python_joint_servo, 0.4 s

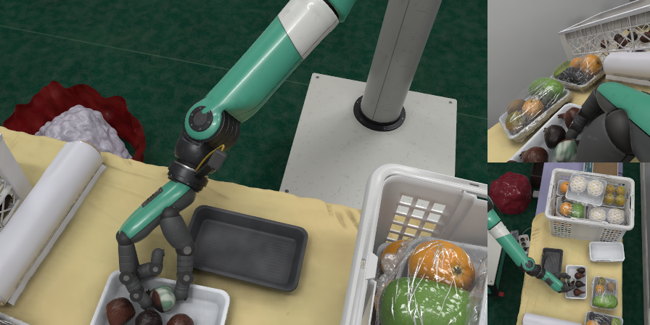R joints 36 28 31 89 -18 -36, 733 -321 29, 68 38 -63, 49 -87 0, 18, tips 23 31 153, 23 84 154, 9 54 90. Camera 984 -121 750, -58 -16 -80, -27 96 0
arm.servo_j([0.630, 0.485, 0.534, 1.558, -0.322, -0.629])
arm.gripper.move(0.018)
arm.move_thumb(0.023, 0.031, 0.153)
arm.move_index(0.023, 0.084, 0.154)
arm.move_middle(0.009, 0.054, 0.090)

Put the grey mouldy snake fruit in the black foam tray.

arm.servo_j([0.631, 0.465, 0.584, 1.475, -0.324, -0.542])
arm.gripper.move(0.002)
arm.move_thumb(0.022, 0.034, 0.153)
arm.move_index(0.023, 0.080, 0.154)
arm.move_middle(0.009, 0.054, 0.084)
